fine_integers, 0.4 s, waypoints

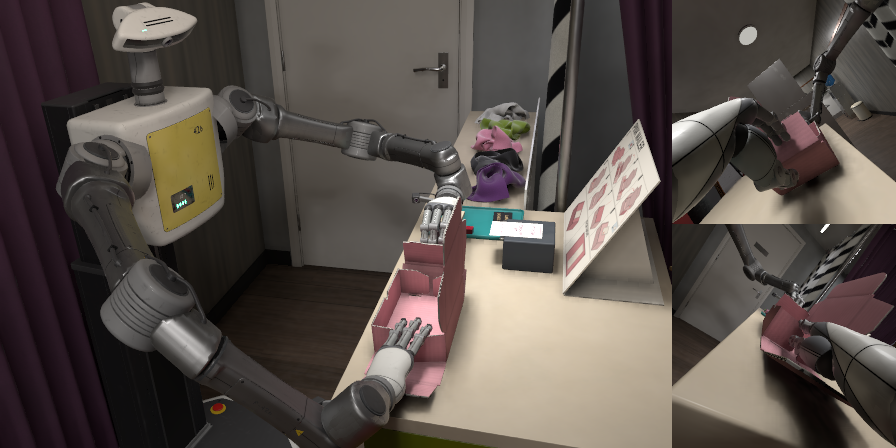R 655 -171 828, 1 58 -81, 0 81 58, 40, tips 30 104 101, 29 157 103, 5 166 110, -19 156 106. L 619 142 938, 9 -70 -71, -9 71 -70, 45, tips 13 -20 134, 25 -80 135, 7 -82 135, -11 -83 132. Base. Camera 995 -1055 1581, -41 81 -41, 91 42 -7
65467,-17105,82823,57,29790,9570,4047,3038,10443,10136,2896,15650,10312,503,16571,10980,-1894,15595,10555,61890,14158,93761,-1856,28589,-11726,4520,1347,-1959,13419,2455,-8034,13544,678,-8164,13541,-1119,-8255,13150,0,0,0

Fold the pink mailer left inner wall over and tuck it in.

65166,-17136,81325,57,30183,8908,3689,3042,10430,10172,3391,14931,11112,501,16557,11020,-2194,14077,11973,62659,9335,93412,-1511,28217,-12663,4560,1328,-1938,13415,2466,-8203,13554,612,-8156,13540,-1123,-8238,13147,0,-2,-3
